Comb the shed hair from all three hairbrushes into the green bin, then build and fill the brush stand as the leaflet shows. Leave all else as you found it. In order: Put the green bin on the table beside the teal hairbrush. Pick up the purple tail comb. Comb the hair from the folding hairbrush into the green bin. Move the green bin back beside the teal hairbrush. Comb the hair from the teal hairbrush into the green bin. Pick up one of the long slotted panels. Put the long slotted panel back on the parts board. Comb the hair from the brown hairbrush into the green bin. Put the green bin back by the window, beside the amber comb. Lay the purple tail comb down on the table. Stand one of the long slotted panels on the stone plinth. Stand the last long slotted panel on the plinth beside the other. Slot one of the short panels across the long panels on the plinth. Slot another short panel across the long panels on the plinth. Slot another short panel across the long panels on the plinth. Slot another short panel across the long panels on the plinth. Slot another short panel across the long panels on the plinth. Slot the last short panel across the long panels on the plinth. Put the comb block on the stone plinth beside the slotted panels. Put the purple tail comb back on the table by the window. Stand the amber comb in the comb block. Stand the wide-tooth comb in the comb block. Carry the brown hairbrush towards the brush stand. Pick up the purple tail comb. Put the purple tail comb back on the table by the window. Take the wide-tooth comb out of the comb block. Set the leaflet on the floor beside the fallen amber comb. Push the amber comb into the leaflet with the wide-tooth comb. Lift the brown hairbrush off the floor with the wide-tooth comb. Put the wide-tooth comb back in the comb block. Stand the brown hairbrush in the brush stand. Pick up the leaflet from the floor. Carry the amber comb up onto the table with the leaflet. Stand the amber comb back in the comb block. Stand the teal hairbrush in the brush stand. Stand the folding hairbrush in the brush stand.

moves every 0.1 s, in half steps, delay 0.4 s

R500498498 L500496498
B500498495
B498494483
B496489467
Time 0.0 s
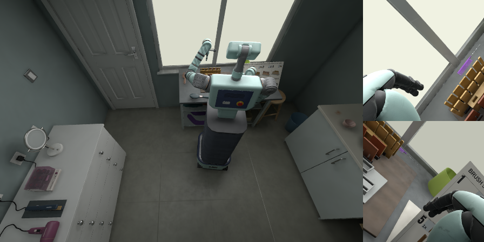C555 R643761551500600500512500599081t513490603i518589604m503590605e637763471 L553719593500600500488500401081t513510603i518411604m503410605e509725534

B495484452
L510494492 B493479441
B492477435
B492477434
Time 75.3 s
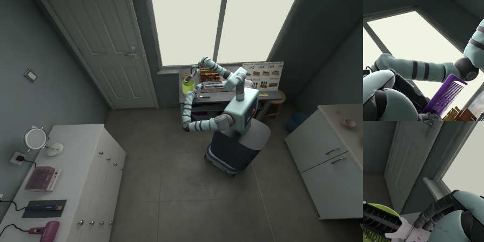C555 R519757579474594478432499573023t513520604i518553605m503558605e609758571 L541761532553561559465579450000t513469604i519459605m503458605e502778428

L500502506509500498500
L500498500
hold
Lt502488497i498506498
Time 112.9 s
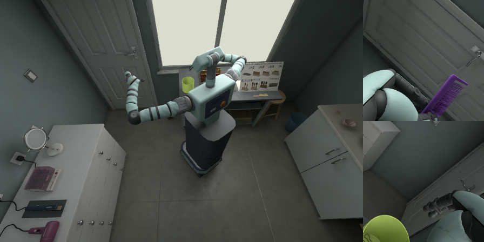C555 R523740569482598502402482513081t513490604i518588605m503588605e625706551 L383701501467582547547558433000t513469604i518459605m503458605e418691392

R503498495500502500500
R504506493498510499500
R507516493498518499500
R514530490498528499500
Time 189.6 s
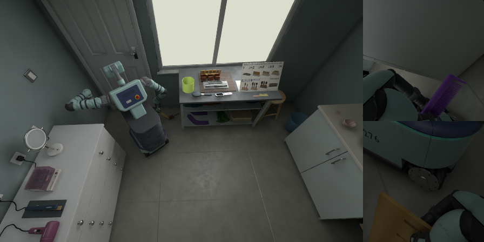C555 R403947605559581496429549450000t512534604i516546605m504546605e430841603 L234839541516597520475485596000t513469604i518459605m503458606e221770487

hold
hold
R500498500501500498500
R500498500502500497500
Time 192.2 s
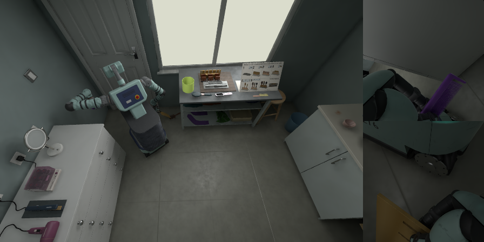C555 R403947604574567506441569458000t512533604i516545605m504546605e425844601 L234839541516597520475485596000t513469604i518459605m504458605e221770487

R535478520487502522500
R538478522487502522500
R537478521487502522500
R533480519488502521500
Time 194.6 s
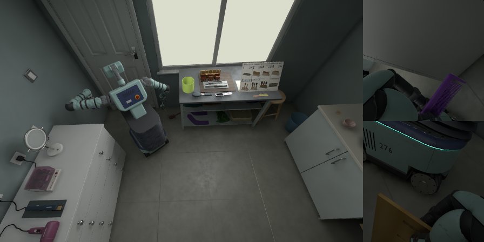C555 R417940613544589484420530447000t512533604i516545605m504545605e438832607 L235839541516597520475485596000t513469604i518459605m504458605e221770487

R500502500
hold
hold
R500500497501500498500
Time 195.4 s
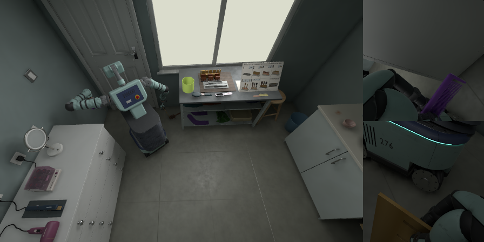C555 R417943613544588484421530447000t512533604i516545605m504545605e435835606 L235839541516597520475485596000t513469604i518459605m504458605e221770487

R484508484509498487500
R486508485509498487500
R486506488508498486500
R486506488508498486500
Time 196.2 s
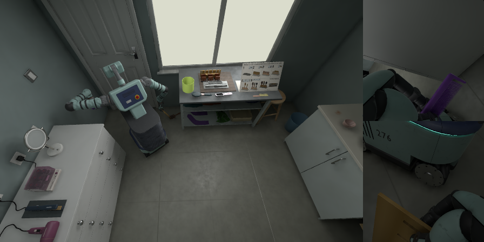C555 R412946609557582493427546449000t512533604i516545605m504545605e434837606 L234839541516597520475485596000t513469604i518459605m504458605e221770487

R486506492508498486500 Lt503488496
R487504491506498487500
R489502492505498489500
R491502496505500493500
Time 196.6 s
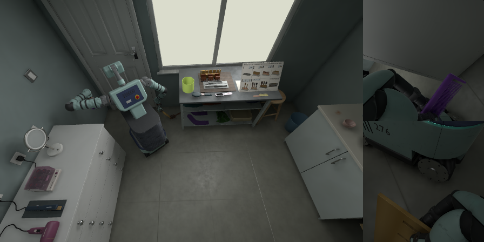C555 R410947607565576498433556451000t512533604i516545605m504545605e430840605 L234839541516597520475485596000t513469604i518459605m504458605e221770487

R494500498503500495500
hold
R500498497
hold
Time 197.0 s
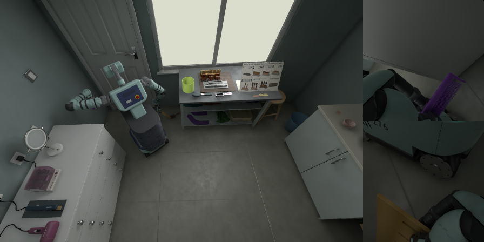C555 R407949605572569503440564453000t512533604i516545605m504546605e426843604 L234839541516597520475485596000t514469604i518459605m504458605e221770487

hold
R502496501499500502500
R506494502498500503500
R509494504497502508500
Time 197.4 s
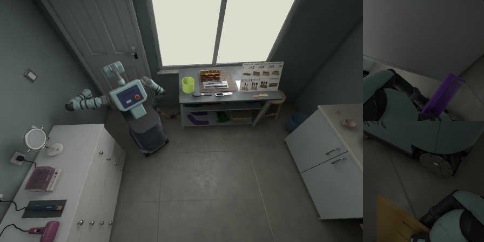C555 R406949605573568504441566454000t512533604i516545605m504545605e425844604 L234839541516597520475485596000t514469604i518459605m504458605e221770487

R513492506496502509500
R517488507495502511500
R517488507492504514500
R517490507492504514500
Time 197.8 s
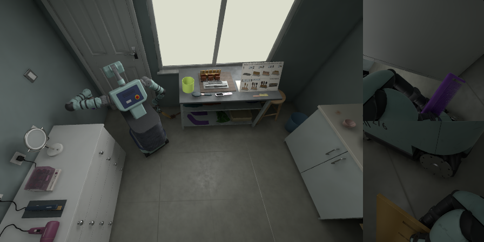C555 R407949605572569503440564453000t512533604i516545605m504545605e425843604 L234839541516597520475485596000t514469604i518459605m504458605e221770487

R516490509495502514500
R516490509495502511500
R513494506496502509500
R508496503498502506500t504520492 Lt501487495m499504498
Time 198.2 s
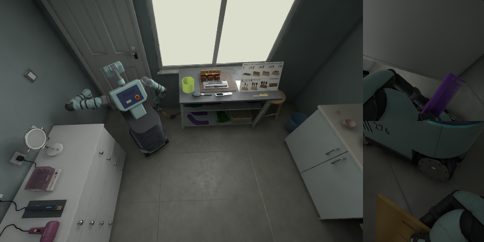C555 R410947607565576498433556452000t512533604i516545605m504545605e430840605 L234839541516597520475485596000t514469604i518459605m504458605e221770487

R504498501500500500500
R497502498502500494500
R492504494504498491500 Lm501503499
R490506493505498489500
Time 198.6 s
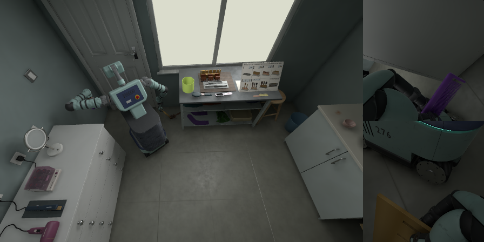C555 R412946608559581494428549451000t512533604i516545605m504545605e433837606 L234839541516597520475485596000t514469604i518459605m504458605e221770487

R490506493505498489500
R490504493507498490500
R490502493506498492500 Lm500505497
R490502493503498492500
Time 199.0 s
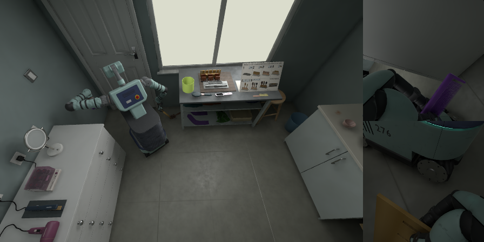C555 R411947608562578496431553451000t512533605i516545605m504546605e432838606 L234839541516597520475485596000t513469604i518459605m503458606e221770487

R492502494505500493500
R493500495503500495500
R497500498502500497500
R498498499501500498500
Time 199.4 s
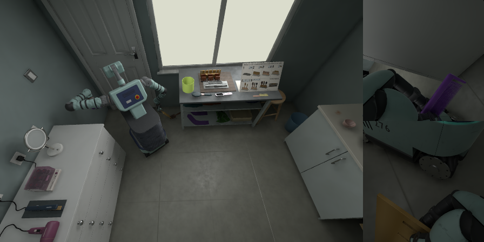C555 R409948606568574500435559452000t512533605i516545605m504546605e429840605 L234839541516597520475485596000t513469604i518459605m504458605e221770487

hold
hold
R500498500501500498500
R498498499502500497500
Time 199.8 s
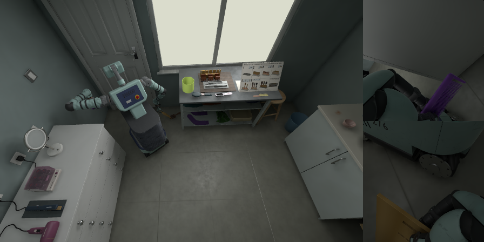C555 R408949606570571501437563454000t512533605i516545605m504546605e428842604 L234839541516597520475485596000t513469604i518459605m503458605e221770487

R498496499503500495500
R497496498503500495500
R497494498505500493500
R497492498506500492500
R497488498505500493500
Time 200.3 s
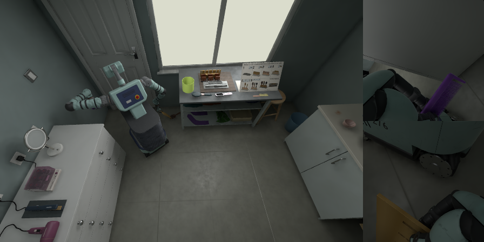C555 R408949606571571502438564454000t512533605i516545605m504546605e427842604 L234839541516597520475485596000t513469604i518459605m503458605e221770487

R498484499505500493500e499498509
R501484498503500492500
R498484499503500492500
R498486499
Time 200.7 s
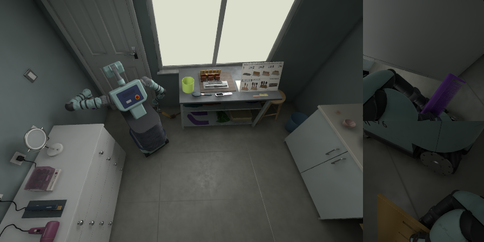C555 R408948605574567504441568456000t512533605i516545605m504546605e427842604 L234839541516597520475485596000t513469604i518459605m503458605e221770487

R501490498501500498500
R501494498501500498500
hold
hold
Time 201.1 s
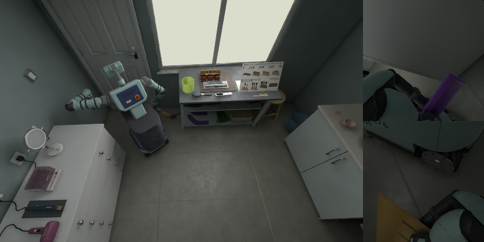C555 R407945605577563506445572458000t512533605i516545605m504545605e427842605 L234839541516597520475485596000t513469604i518459605m503458605e221770487

R500498500
hold
R506496499497496500500
R514494500495492504500
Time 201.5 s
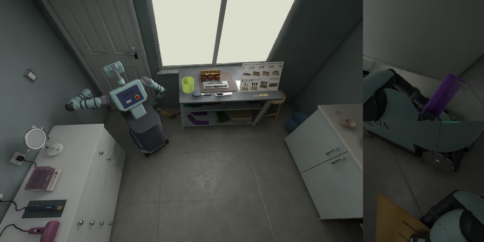C555 R407944605578562507446573459000t512533605i516545605m504545605e427841605 L234839541516597520475485596000t513469604i518459605m503458605e221770487

R523490502490486507500
R532488503486480510500
R541486504483476510500
R543484506482476512500
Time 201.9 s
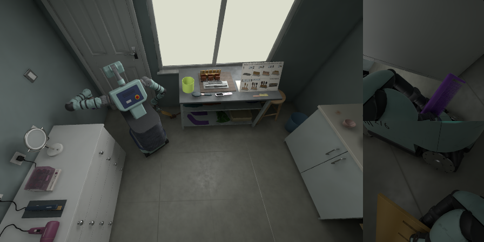C555 R408943605578562507446572457000t512533605i516545605m504545605e428841605 L234839541516597520475485596000t513469604i518459605m503458605e221770487

R543482506482474512500
R545484505482474512500
R547484503481474513500
R545484505479474512500
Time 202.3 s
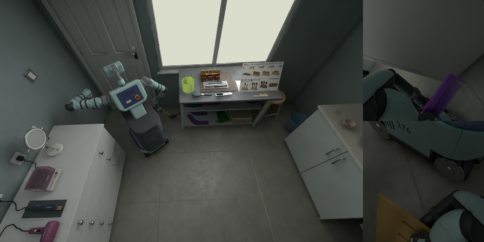C555 R414942606572568511448564443000t512533605i516545605m504545605e432837607 L234839541516597520475485596000t513469604i518459605m503458605e221770487

R544484507480472511500
R545484505482472512500
R545484505481474513500
R544484507481474513500
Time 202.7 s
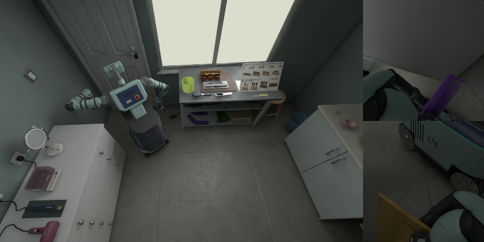C555 R424939607562577514456550425000t512533605i516545605m504545605e438830611 L235839541516597520475485596000t513469604i518459605m503458605e221770487

R544484507482474512500
R541484507480474511500 Lt501488496m500503498
R535488510481474509500t503521491i501488495m500496498
R527494514481476506500
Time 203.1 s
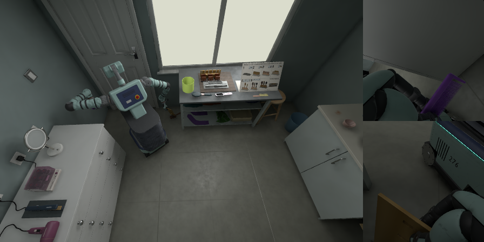C555 R433936608551585514469534411000t512533605i516545605m504545605e441825613 L235839541516597520475485596000t513469604i518459605m503458605e221770487

R517500517482478505500
R511504520483480503500
R506504519483482500500t503520491i500489495m500494497
R505504518486484500500
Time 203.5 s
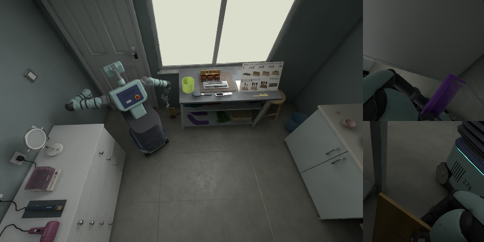C555 R441934610541590511485518403000t512533605i516545605m504546605e443822614 L235839541516597520475485596000t513469604i518459605m503458605e221770487

R501502513490490500500
R501500508494494498500i499490496
R500498503498496499500
R500498500
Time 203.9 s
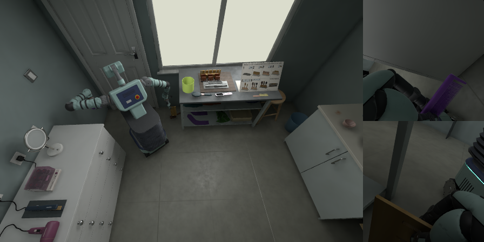C555 R444935614538593504500504400000t512534604i517546605m504547605e439826616 L235839541516597520475485596000t513469604i518459605m503458605e221770487

hold
hold
hold
R500496500499502502500
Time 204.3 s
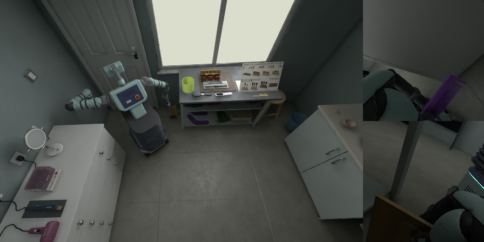C555 R444936616537593501506499400000t512534604i518546606m503547605e436829617 L235839541516597520475485596000t513469604i518459605m503458605e221770487

R500498500497506500500
R500498500497508500500t504519491
R499498502497508500500
R500498500497506500500
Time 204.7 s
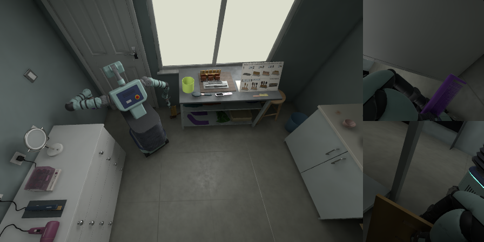C555 R444936616537593502506499400000t512534604i518546606m503547606e435829617 L235839541516597520475485596000t513469604i518459605m503458605e221770487

R498498499497504500500
R498498499500504500500
R500498500500502500500
hold
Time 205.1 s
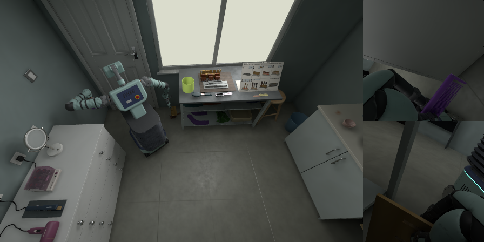C555 R444936616537593497501497400000t513535604i518546606m503547606e434830617 L235839541516597520475485596000t513469604i518459605m503458605e221770487

R500496500
hold
hold
Rt504518492i499488495
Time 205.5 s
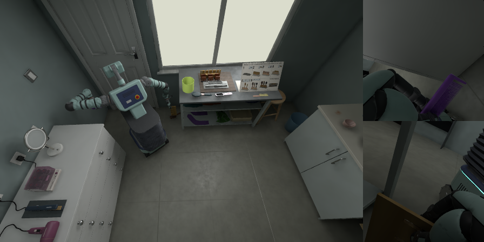C555 R444936616537593495499496400000t513535604i518547606m503547606e434830617 L235839541516597520475485596000t513469604i518459605m503458605e221770487

R500498497
R496498495501500498500
R496498492
R496498492500498497500
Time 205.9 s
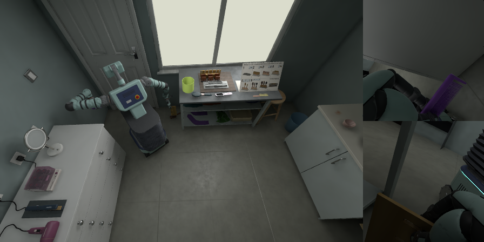C555 R444936616537593495499495400000t513535604i518547606m503547606e434830617 L235839541516597520475485596000t513469604i518459605m503458605e221770487

R494498491500498497500
R494498491
R497496490500500497500
hold
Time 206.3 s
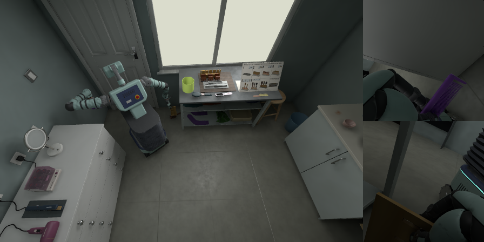C555 R444936615537593496499496400000t514535604i519546606m503547606e434830616 L235839541516597520475485596000t513469604i518459605m503458605e221770487

R498498499
R498498499
hold
hold
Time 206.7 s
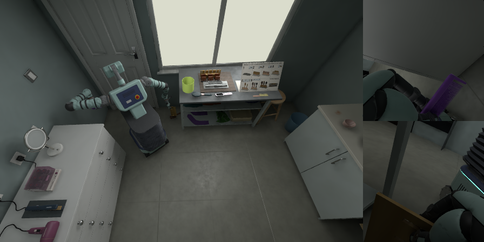C555 R443936613539592496499495400000t514535604i519546606m503547606e434831616 L235839541516597520475485596000t513469604i518459605m503458605e221770487

hold
R500498500501498498500
hold
R500498500
